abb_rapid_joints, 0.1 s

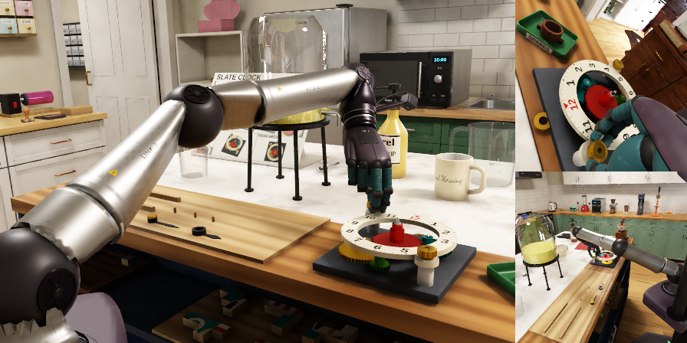R joints -46 67 -60 32 19 112 113, 605 238 73, 0 0 -100, -21 -98 0, 20, tips 14 28 124, 24 63 126, 6 63 126, -10 43 56, -22 42 51. Torso joints 613. Base. Camera 187 -543 359, 24 94 -25, 97 -26 -3
MoveAbsJ [-46.4,67.4,-59.7,31.7,19.4,112.1,113.3], vmax, fine, tool0;
g_MoveTo 20.4;
Set_thumb [14.4,27.7,123.9];
Set_index [23.6,62.8,125.9];
Set_middle [5.6,63.4,125.5];
Set_ring [-10.1,43.2,55.7];
Set_little [-21.9,41.5,50.6];
Set_torso [613.2];
Set_base [0.0,0.0,0.0];

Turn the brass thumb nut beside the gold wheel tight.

MoveAbsJ [-54.4,62.4,-60.5,45.7,13.9,96.7,98.1], vmax, fine, tool0;
g_MoveTo 29.4;
Set_thumb [14.4,21.7,123.9];
Set_index [23.6,69.8,125.8];
Set_middle [5.6,69.5,125.5];
Set_ring [-10.3,43.5,55.6];
Set_little [-21.2,40.7,51.1];
Set_base [0.0,0.1,0.0];
